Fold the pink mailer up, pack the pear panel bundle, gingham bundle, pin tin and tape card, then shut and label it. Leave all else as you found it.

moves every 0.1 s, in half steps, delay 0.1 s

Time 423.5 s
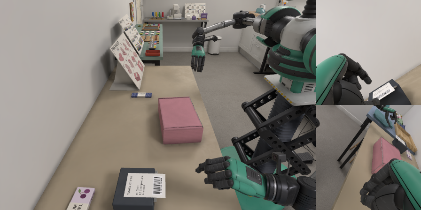C533 R562600507499598482494482402000t515541624i521551626m504549625r487551622l472553610e634543576 L531604328423559524559580490017t515476625i515431625m506456574r490460566l478461560e648605358

Rm499500500 L462544491505490504500
L459556503
L465548508500498500500
Rt501503499i499497499 L482522505
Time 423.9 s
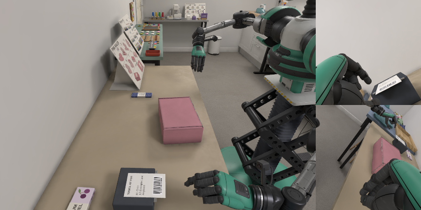C533 R562600507499598482494482402000t515541624i521551626m504550625r487551622l472553610e634543576 L522612325420556520557582498017t515476625i515431625m506456574r490460566l478461560e640606362

hold
hold
hold
hold
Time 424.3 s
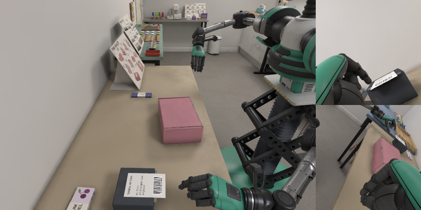C533 R562600507499598482494482402000t515541624i521551626m504550625r487551622l472553610e634543576 L520615326420556520557582498017t515476625i515431625m506456574r490460566l478461560e637606363

hold
R499500502 L500500500
hold
hold
hold
